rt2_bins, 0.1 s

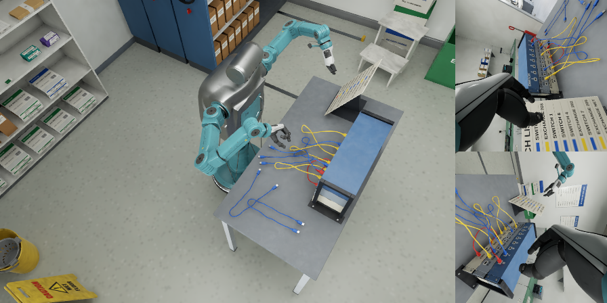R 474 -200 1242, 65 0 -76, 1 100 0, 14, tips 16 26 124, 15 68 125, 6 43 74. L 426 406 1172, 40 27 -88, -59 81 -1, 15, tips 15 -26 124, 15 -68 125, 6 -44 74. Base. Camera 823 -958 2526, -37 38 -85, 80 59 -9

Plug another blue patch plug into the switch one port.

0 128 128 128 128 128 128 217 128 128 128 128 128 128 128 128 128 128 128 128 128 128 128 215 128 128 128 128 128 128 128 128 128 131 121 141
